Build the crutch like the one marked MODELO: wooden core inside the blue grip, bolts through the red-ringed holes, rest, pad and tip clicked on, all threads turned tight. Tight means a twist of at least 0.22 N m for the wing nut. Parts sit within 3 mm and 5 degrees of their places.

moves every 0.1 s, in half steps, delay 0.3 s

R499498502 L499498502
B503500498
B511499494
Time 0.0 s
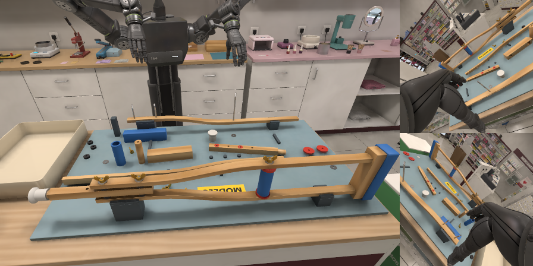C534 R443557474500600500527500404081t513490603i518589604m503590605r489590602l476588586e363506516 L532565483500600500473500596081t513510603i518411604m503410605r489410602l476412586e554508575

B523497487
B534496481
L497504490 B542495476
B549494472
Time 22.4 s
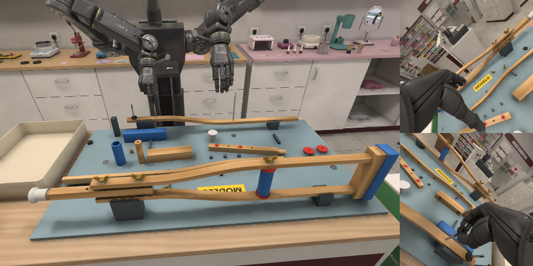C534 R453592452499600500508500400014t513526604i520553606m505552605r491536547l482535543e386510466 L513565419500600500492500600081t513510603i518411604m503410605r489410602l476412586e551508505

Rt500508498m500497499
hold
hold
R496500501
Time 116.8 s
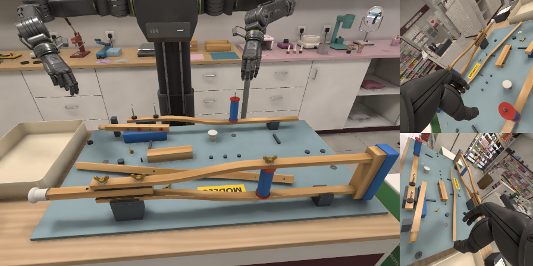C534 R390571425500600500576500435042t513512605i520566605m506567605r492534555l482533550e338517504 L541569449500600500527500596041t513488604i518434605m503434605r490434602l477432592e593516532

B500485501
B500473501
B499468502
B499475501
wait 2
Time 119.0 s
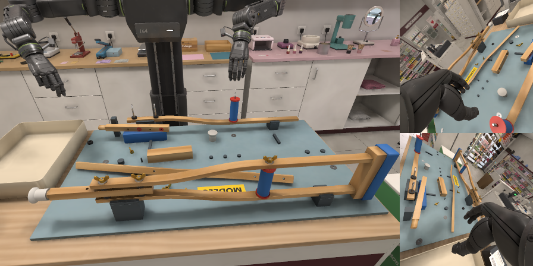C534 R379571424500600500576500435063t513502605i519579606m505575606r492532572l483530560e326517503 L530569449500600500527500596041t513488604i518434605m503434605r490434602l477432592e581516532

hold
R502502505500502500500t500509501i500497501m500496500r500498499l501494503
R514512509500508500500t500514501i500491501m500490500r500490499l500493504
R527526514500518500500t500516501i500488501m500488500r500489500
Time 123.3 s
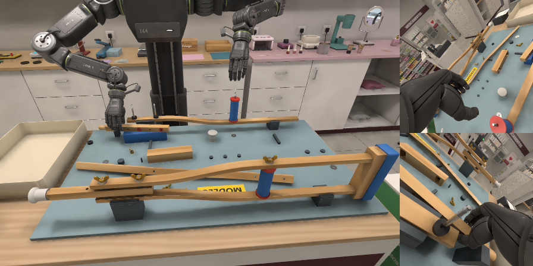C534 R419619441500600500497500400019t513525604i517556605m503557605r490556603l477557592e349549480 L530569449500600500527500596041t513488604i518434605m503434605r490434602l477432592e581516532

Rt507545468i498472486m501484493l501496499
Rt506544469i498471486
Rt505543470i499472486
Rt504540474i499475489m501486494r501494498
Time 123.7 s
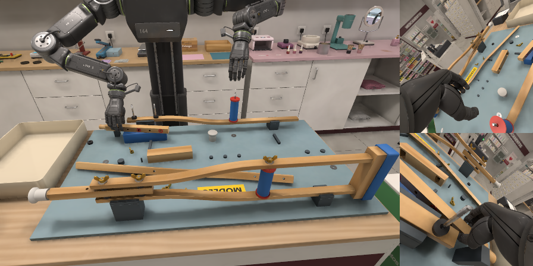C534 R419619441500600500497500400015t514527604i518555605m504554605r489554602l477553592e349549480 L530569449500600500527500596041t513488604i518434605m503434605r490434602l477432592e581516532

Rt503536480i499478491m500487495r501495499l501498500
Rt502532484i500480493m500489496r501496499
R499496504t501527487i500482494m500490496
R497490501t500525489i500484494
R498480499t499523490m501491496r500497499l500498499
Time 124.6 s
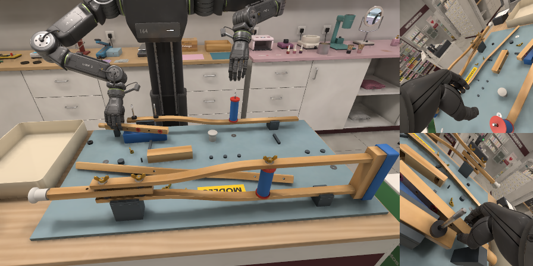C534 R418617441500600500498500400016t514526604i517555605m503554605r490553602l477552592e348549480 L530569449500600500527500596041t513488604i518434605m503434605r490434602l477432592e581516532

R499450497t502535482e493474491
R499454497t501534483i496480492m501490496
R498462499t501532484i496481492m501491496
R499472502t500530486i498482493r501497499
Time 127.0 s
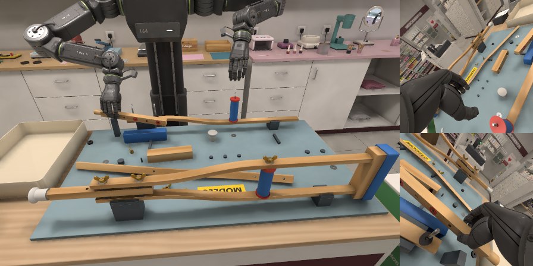C534 R418603440500600500497500400016t513525604i518554606m503554605r490553602l477551592e346542479 L530569449500600500527500596039t513486604i518435605m503435605r490435602l477432592e581516532

R514460456490498498500e512484479
R524464434486498497500e524488470
R529464421482498498500e529490466
R532462412480498497500e534492466
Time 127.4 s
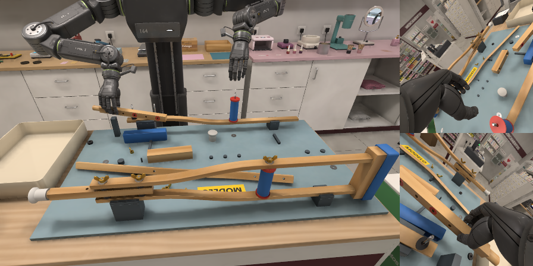C534 R419597439500600499497499400016t513525604i518554606m503554605r490553602l477551592e346540478 L530569449500600500527500596038t513486604i518435605m503436605r490435602l477433592e581516532

R534460406477498498500
R535458404475498497500t499526489l501498500
R535456404475498497500
R535454410472498496500
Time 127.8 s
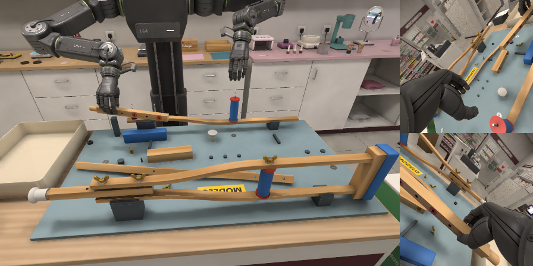C534 R423592426501600490498490401016t513525604i518554606m503554605r490553602l477551592e350538473 L530569449500600500527500596038t513486604i518435605m503436605r490435602l477433592e581516532

R536454419465496496500e537496473
R534454436461496496500
R532456454459496496500
R528458470459496496500 L490486498
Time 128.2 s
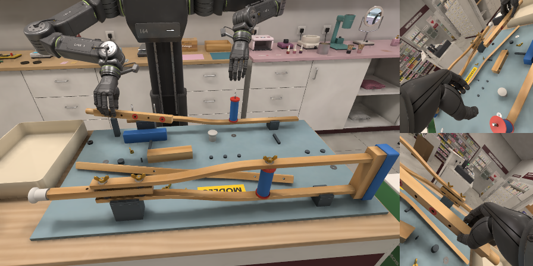C534 R429584409502597477499477403016t513525604i518554606m503553605r490553602l477551592e357538467 L530569449500600500527500596038t513486604i518435605m503436605r490435602l477433592e581516532

R526462482457496495500 L479468494500498500500
R524464485457496495500 L465444485501494498500
R524466487459496496500t500527489m501493498l500498499 L451424478499492497500
R524466494459496496500i498483493 L441406470499490496500
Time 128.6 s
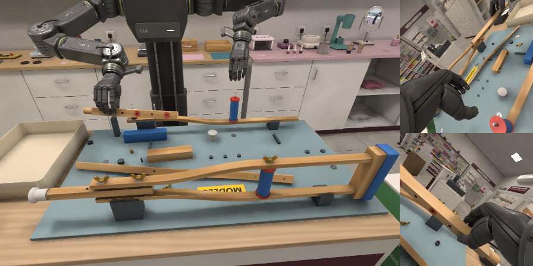C534 R435577398504590456501456410016t513525604i518554605m503553605r490553602l477551592e361538464 L530569449500600500527500596038t513486604i518435605m503436605r490435602l477433592e581516532

R523466500459496496500e513514498 L435396468499490496500
R519468511459496496500e511522504 L428398463499490496500e472498383
R518470519459494496500t502528488i501485494l500499500e509534512 L419404460499488497500e462466376
R517472530459494496500e507548522 L406426453499486496500e450428373
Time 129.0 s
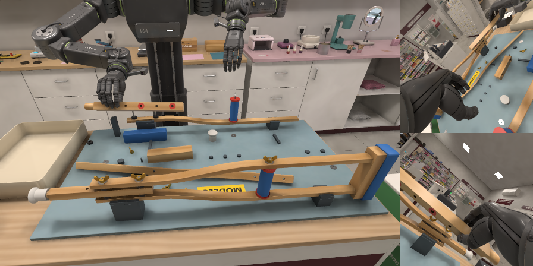C534 R440570395507576436502435424017t512524604i518554605m504553605r490553602l477551592e364541464 L523557445501600499523500597038t513486604i518435605m503436605r490435602l477433592e580518523

R514474537459496496500e506554525 L396448447499484496500e435402374
R512474543460496494500t502529487i500484494e506554530 L387470442500482494500e419396379
R513474547460496494500e508554531 L383484440498482493500e403404386
R513474547459496496500e508552531 L381494440498480495500e390410394
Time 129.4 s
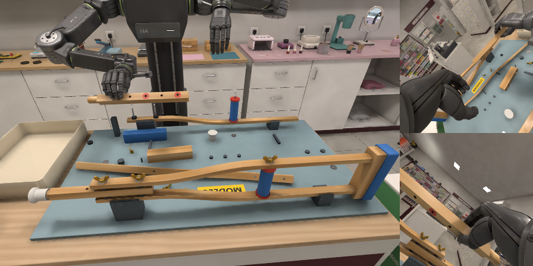C534 R444565396511559420503419441016t512524604i517553605m504553605r490553602l476551592e365547466 L511541438503600500516500599038t513486604i518435605m503436605r490435602l477433592e574514503

R513474545459496496500e510548531 L381498440498482495500e376412408
R513474545459496496500e512546530 L387498442498482495500e372416424
R514476543461496496500e514542531 L396498445498484495500e371424440
R513478541465496496500e513540528 L414498456497486497500e387440459
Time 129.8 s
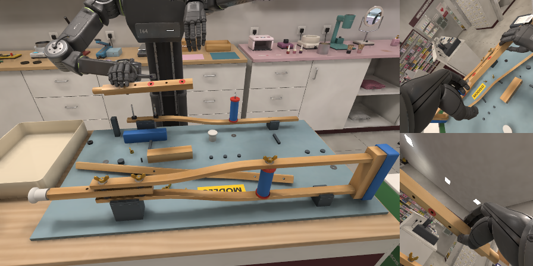C534 R446560403514538409502408462016t512524604i518553605m504553605r490553602l477552592e366556471 L491538428507600501505499600038t513486604i518435605m503436605r490435602l477433592e559497483

R513480535469496497500t503530487l501497499e514536526 L432498465498490499500e408452473
R511484529474496497500e513530522 L456498480497494501500e439472486
R510486525477498498500e513522517 Le469486493
R508488520482498498500e510518514
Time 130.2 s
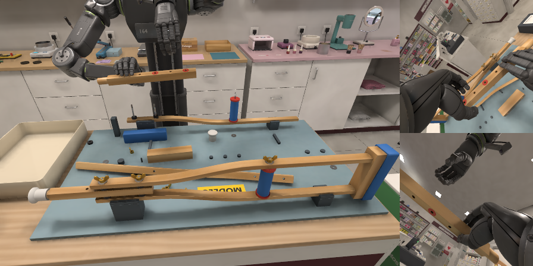C534 R449555410516516403501401483016t512524604i518553605m504553605r490553602l477552592e368563476 L474538418510599501495499600038t513486604i518435605m503436605r490435602l477433592e537483472

R507492515487498500500e509514512 L501500503500500500500
R505494510492500499500e507512509
Rt503529487l501499500
hold
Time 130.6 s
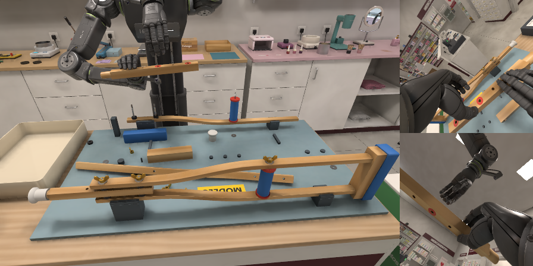C534 R450552414518503402500400497016t512524604i518553605m504553605r490553602l477551592e370567480 L468538415510599501492500600038t513486604i518435605m503436605r490435602l477433592e530479471

R499498502
Rt504530486
hold
hold
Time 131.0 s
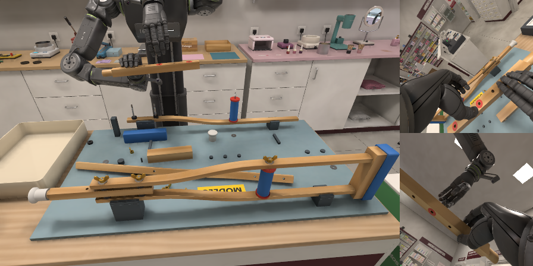C534 R451552415518499402499400501016t512524604i518553605m504553605r490553602l477552592e371569481 L468538415510599501492500600038t513486604i518435605m503436605r490435602l477433592e530479471

Ri498483493m500493497l500498499
R501498503t504531486
Ri499482493m500492497
Rt504533485
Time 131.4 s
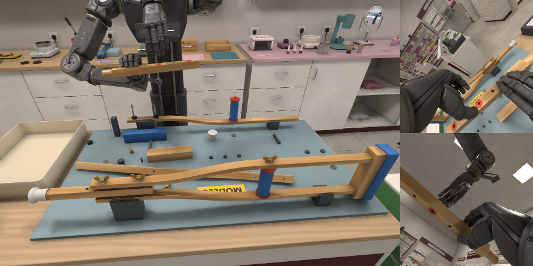C534 R451552415518499402499400501016t513525604i518553605m504553605r490553602l477552592e371569481 L468538415510599501492500600038t513486604i518435605m503436605r490435602l477433592e530480471

hold
hold
Rt503531486 L501520504497498501500e494496500
L502538507496496501500e487492500
Rt503529487i499483493m500493497 L504548508494496500500e483488500
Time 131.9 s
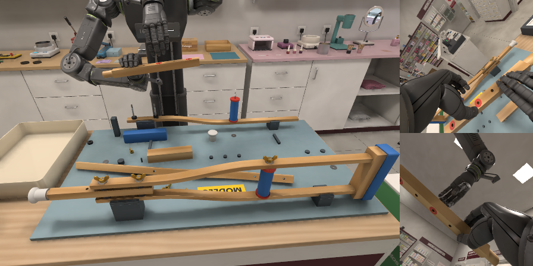C534 R451552415518499402499400501016t513525604i517554605m504553605r490552602l477551591e371569481 L468538415510599501492500600038t513486604i518435605m503436605r490435602l477433592e530480471

L504544506496496501500e481486499
L504538506e486494497
L503532503e491504495
Rt503531486 L503522503
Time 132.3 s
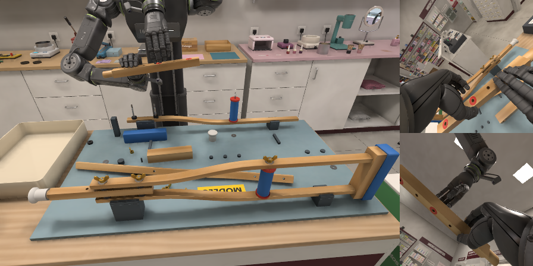C534 R451552415518499402499400501016t513525604i516554605m504553605r490552602l477551591e371569481 L468544416510599499490502600038t513486604i518435605m503436605r490435602l477433592e528478471

hold
Rt503532485i502482493m500492497l499500500
Lt500498500i500503500m500502500r500503500l500502500
Lt500492500i500509500m500508500r500509500l500508500
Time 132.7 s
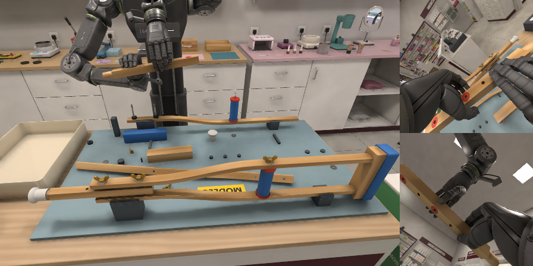C534 R451552415518499402499400501016t513525604i515554605m504553605r490552602l477550591e371569481 L469549416510600498490503599038t513486604i518435605m503436605r490435602l477433592e527478471

Lt500489500i500512500m500512500r500512500l500511500
Rt503530486 Lt500489500i500508500m500510500r500505500l500511500
Lt500497500i500506500m500505500r500506500l500505500
Lt500493498i499505498m500502499r500506500l500506500
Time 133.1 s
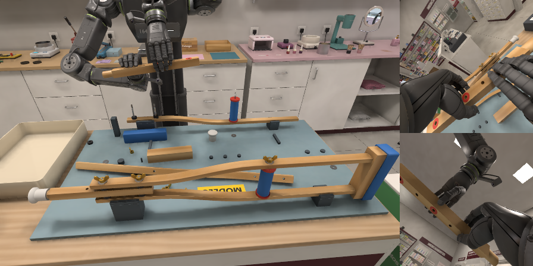C534 R451552415518499402499400501016t513525604i517554605m503553605r490552602l476551591e371569481 L469549416510600498490503599029t513482604i518441606m503441605r490441602l477438592e527478471

Rt502529487m500493497 Lt503473489i499516494m500507497
Lt506457474i499523488m501511494r500507497
Lt507454469i499525487m501512494r501509496l501504499
Lt507454469i499527487m501514494l501505499
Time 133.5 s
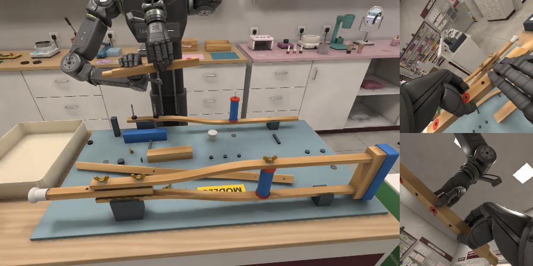C534 R451552415518499402499400501016t513525604i517554605m503553605r490552602l476551591e371569481 L469549416510600498490503599018t513478604i518447605m503447605r490448603l476448592e527478471

Li499527486r501508497
R501498504 Lt506456471i499526487m500513494r501507497
L499498502t505460477i499523490m500511496r500506498
Lt503466483i499518492m500508496r500505498l501503499
Lt502473489i500514495m500506498r500504499
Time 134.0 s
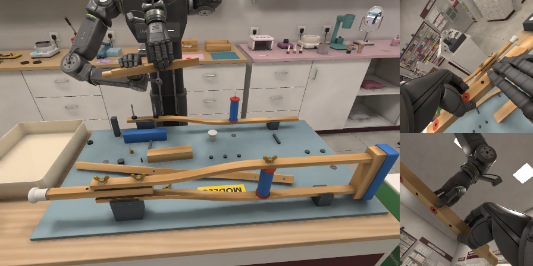C534 R451552415518499402499400501016t513525604i517554605m503553605r490552602l476551591e371569481 L469549416510600499490502599015t514476604i518448605m504448605r490449602l476450592e527478471

Ri499483493l501499500 Lt501485496i500507498m500503499r501502499l500501500
Lt500499500i499500500m500501500r501500500l499500500
Lt500500499i499499500m500499500r500499500l500499500
Rt503531486m501492497 Lt500500499i499498500m500498500r500498500l500498500
Lt500500499i500498500m500497500r500497500l500497500
Rt503532485i501482493 Lt500501500i500497500m500497500r500497500l500497500
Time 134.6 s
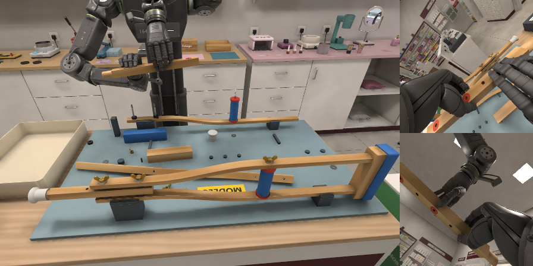C534 R451552415518499402499400501016t512525604i515554605m503553605r490552602l477551591e371569481 L469549416510600498490502599019t513479605i518448605m504448605r490448602l476449592e527478471

Lt500507500i500492500m500492500r500491500l500489500
Lt500510500i500487500m500488500r500489500l500486500
Lt500508500i500490500r500489500l500488500
Lt499503500r500494500l501493499
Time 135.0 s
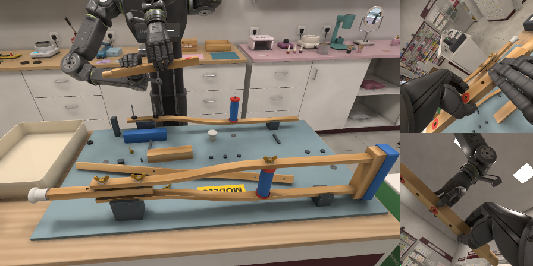C534 R451552415518499402499400501016t512525604i515554605m503553605r490552602l477551591e371569481 L469549416510600498490503599023t513480604i517445605m503444605r490445602l476446592e527478471

hold
hold
hold
hold
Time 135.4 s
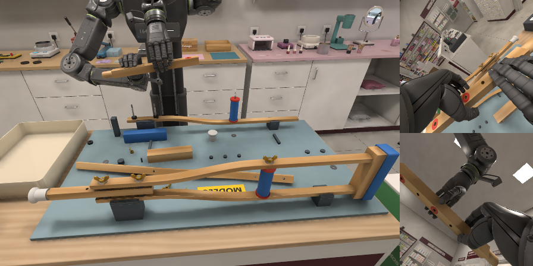C534 R451552415518499402499400501016t512525604i515554605m503553605r490552602l477551591e371569481 L469549416510600498490503599043t513489604i517433605m503433605r490433602l477432592e526478471

L499490502
L499476504
L497462503
L496454505
L496454505
Ri502481493l499499500 L497456503
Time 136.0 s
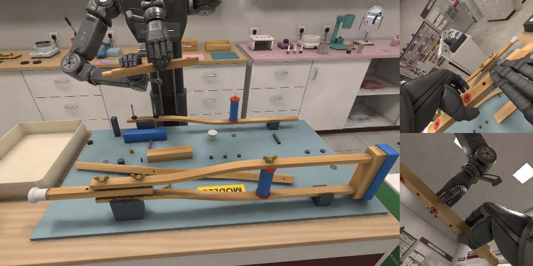C534 R451552415518499402499400501016t512525604i515554605m503553605r490552602l477551591e371569481 L468547416510600498490503599042t512488604i517433605m503433605r490433602l477431591e527478471

L497464503
hold
hold
Rt503531486i500482493
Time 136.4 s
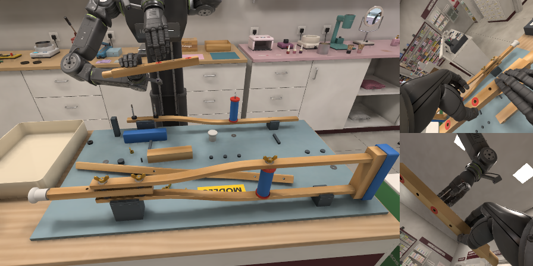C534 R451552415518499402499400501016t512525604i516554605m503553605r490553602l476551592e371569481 L468540416510600498490503599042t512488604i517433605m503433605r490433602l477431591e527475473

hold
Rt502530487i499483493
L501502503
L503518503500498500500e495504496
L505538504e495510492
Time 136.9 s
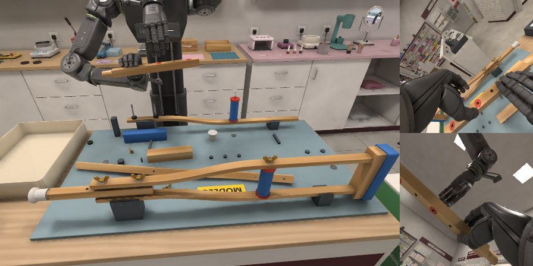C534 R451552415518499402499400501016t513525604i518554605m504553605r490553602l476551592e371569481 L468538416510600498490503599042t512488604i517433605m503433605r490433602l477431591e527474473

L505546504500496500500
Rt503531486l501498500 L505544504
L503538503
L503532503
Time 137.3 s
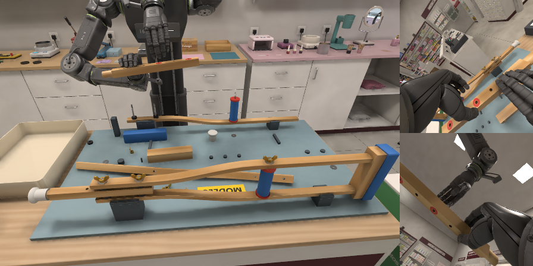C534 R451552415518499402499400501016t512525604i516554605m504553605r490553602l476551592e371569481 L468541416510600499489503599042t512488604i517433605m503433605r490433602l477431591e526474473

L503522503
hold
hold
Lt500497500i500503500m500503500r500503500l500504500
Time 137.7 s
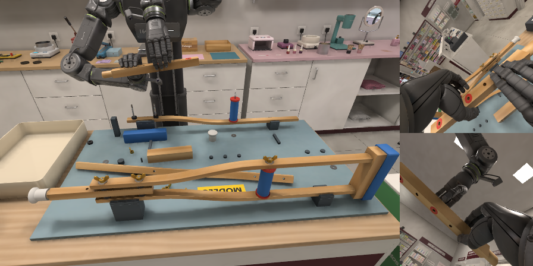C534 R451552415518499402499400501016t512525604i516554605m504553605r490553602l476551592e371569481 L468548416510600499488502599042t512488604i517433605m503433605r490433602l477431591e526477471

Lt500491500i500509500m500508500r500509500l500509500
Lt500488500i500512500m500512500r500512500l500513500
Lt500489500i500512500m500512500r500512500l500512500
Lt500491500i500506500m500505500r500506500l500505500
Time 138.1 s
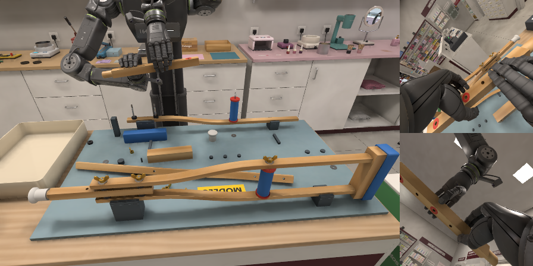C534 R451552415518499402499400501016t512525604i516554605m504553605r490553602l476551592e371569481 L469550416510600499488502599041t512488604i517434605m503434605r490434602l477432591e526478470

Lt500502500m500502500r500504499l500504500
Lt502482494i500510496m500504498r500504499l500504500
Lt505464481i499520491m500510495r500506498
Lt508454469i499526486m501513493r501507498
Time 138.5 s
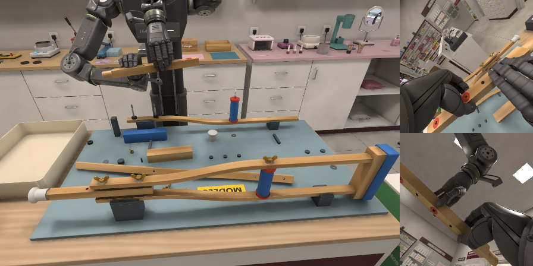C534 R451552415518499402499400501016t512525604i516554605m504553605r490553602l476551592e371569481 L469549416510600499488502599019t512478605i517446606m503446606r490446603l477445592e526478470

Lt507455470i500525487m501512494r501507497l500503499
Lt507455469i500527486m501514494
hold
Lt507456472i499526488m500513495r500506498
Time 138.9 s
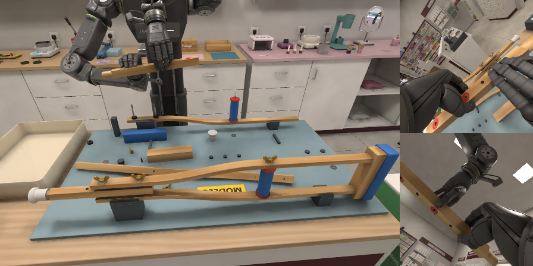C534 R451552415518499402499400501016t512525604i516554605m504553605r490553602l476551592e371569481 L469550416510600499488502599016t513475604i517448605m504447604r490447602l477448592e526478470

Rr500498500l502499499 Lt505460476i499523489m499511495r500505498
Lt504465481i499520492m499509496r500504499l500502500
Rt501517494i501491497m500496498r500499500l501500500 Lt502471487i499515494m499507497r500503499
Rt500499500i500499500m500499500r500500499l499500500 Lt501477491i497512496m500505498l501501500
Ri500501500m500501500r500501500l499501500 Lt501480493i494511496m500504499r500502499
Rt500499500i499502500m500502500r500502500l499502500 Lt502482494i497510497
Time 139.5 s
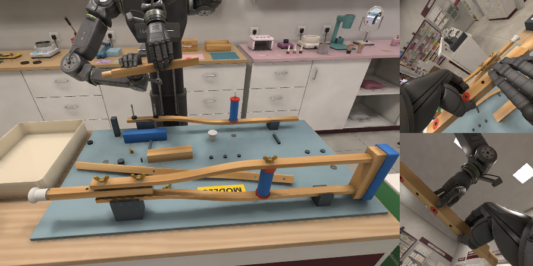C534 R451552415518499402499400501016t512525604i516554605m503553605r489553602l477551592e371569481 L469549416510600499488502599016t513476604i520448605m504447605r489448602l477448591e526478471

Rt500499500i500502500m500503500r500503500l500503500 Lt502478492i499512496m500505498
Rt500498500i500503500m500503500r500504500l500503500 Lt503471488i499516494m500507497r501503499
Rt500492499i500508500m500507500r500508500l500510500 Lt504467485i499520492m501509497r501503499
Ri501506500r500507500l500511500 Lt504464482i499522491m501510496r501504499
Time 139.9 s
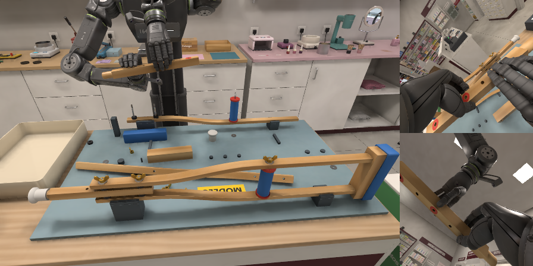C534 R451552415518499402499400501021t512522605i516555605m503555605r489553602l476552592e371569481 L469550416510600499488502599017t512477604i518447605m503447605r489447602l478448592e526478470

Rt500496500r500505500 Li500523490l500501500
Ri502500500l501504500 Lt503466482i501523490l499501500
R500498506t500501500i501500500 Lt503468484i502522491
R499498515e498506510 Lt502471486i503521492m501509496r500502500
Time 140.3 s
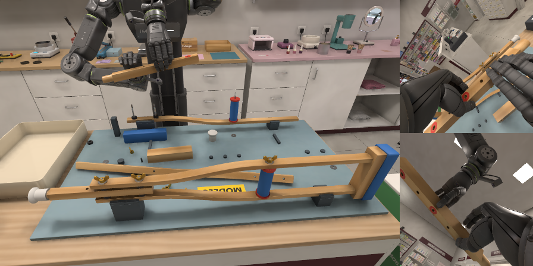C534 R451552415518499402499400501033t512516604i516562605m503561605r489561602l476561592e371569481 L469550416510600499488502599016t513475604i516446606m503447605r490448602l478449592e526478470

R497498526t500501500e494514523 Lt501472487i500520492m500508496r500502500l500501500
R491500542e491524537 Lt500474490i495515494m500506498
R490500552e489530547 Lt500477491i498515494
R490500556e489530553 Lt500478492i499514495m501505498
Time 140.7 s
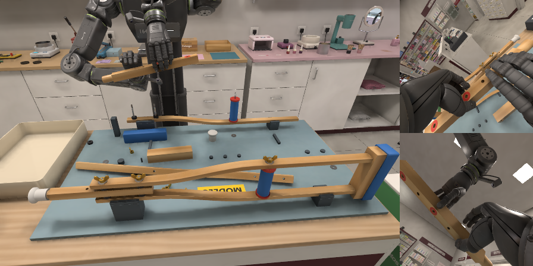C534 R451552416518499402499400501034t512515604i517562605m503562605r489563602l477565592e371569481 L469550416510600499488502599016t514476604i522447606m504447605r490448602l477449592e526478470

R492498544e494524545 Lt499479492l501501500
R496498528 Lt499477491i500515494
Lt500474489i499517493m500507497
Lt501470487i499519493m500508497r500503499
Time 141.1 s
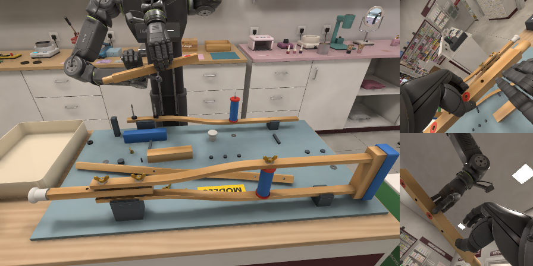C534 R449552423518499402499400500034t512516604i517563605m503562605r489563602l477565592e369574489 L469550416510600499488502599016t514476604i517446606m503447605r490449602l477450592e526478470

Lt502468485i499520492r500504499l501502499
Lt502467483i500521491m500509496
R500498506 Lt502468484
R495500526 Lt501469485l499500500
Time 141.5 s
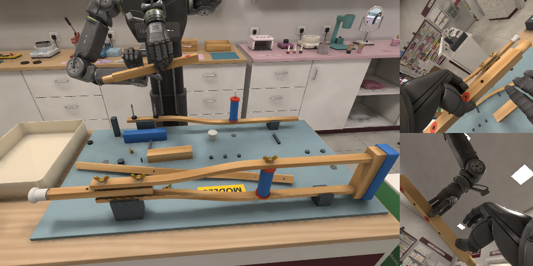C534 R449552426518499402499400501034t512516604i517563605m503562605r489563602l477565592e368576492 L469550416510600499488502599016t513476604i517447605m503447605r490448602l477450592e526478470

R488500545502500501500t500499500i500501500m500501500r500501500l500501500e483508530 Lt501469486i499520492m501508497
R468498546509498503500e462500539 Lt501471487i498519493m501507497
R449496530519496507500r500501500 Lt500473488i498517493l501501500
R426494494531496509500 Lt500475490i498516494m500506498
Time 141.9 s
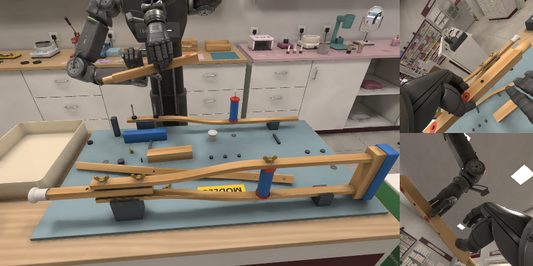C534 R449552427518499402499400501034t512516604i517563605m503562605r489563602l477565592e368576493 L469550416510600499488502599016t513476604i518447606m503448605r489449602l478450591e526478470

R414494460540496512500 Lt499476491i500516494
R408494437544494514500 Lt499477491r501503499
R406492432545494516500e406404489 Li501515495m501505498
R405492433545494516500e408392490
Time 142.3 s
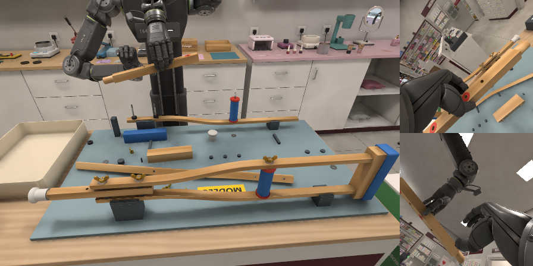C534 R441552432519509402502400491036t512515604i517563605m503563605r489564602l477566592e359574499 L469549416510600499488503599016t513476604i517446606m503447605r489449603l477450592e526478470

R404490437546494515500e417384493 Lt500475490i500516494m501506498l500501500
R405490446548496515500e425380502 Lt500474489r500503499
R403490456548496515500
R403492469548496515500
